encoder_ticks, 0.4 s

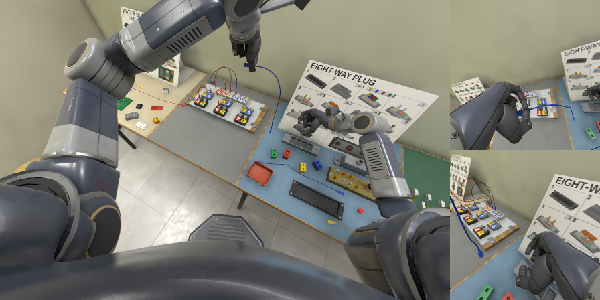R joints 71 48 -73 87 70 -60 11, 539 -268 130, 0 50 -87, 100 0 0, 13, tips 17 27 107, 17 67 108, 6 43 75, -10 40 66, -21 39 60. L joints 11 96 -65 84 60 -94 70, 537 -34 385, 0 -17 -98, -100 -1 0, 0, tips 18 -37 106, 22 -52 107, 6 -45 62, -10 -43 56, -22 -42 51. Torso joints 581. Base. Camera 100 5 663, 49 5 -87, 9 -100 0
2854,2594,1223,3037,2840,1361,2170,13,17,27,107,17,67,108,6,43,75,-10,40,66,-21,39,60,2174,3140,1304,3007,2735,974,2848,0,18,-37,106,22,-52,107,6,-45,62,-10,-43,56,-22,-42,51,581,0,0,2048

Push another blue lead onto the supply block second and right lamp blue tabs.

2854,2594,1223,3037,2840,1361,2170,13,18,27,106,17,67,108,7,43,75,-10,39,66,-20,39,60,2174,3140,1304,3007,2735,974,2848,0,18,-40,105,21,-46,103,6,-45,62,-11,-42,56,-21,-42,51,581,0,0,2048
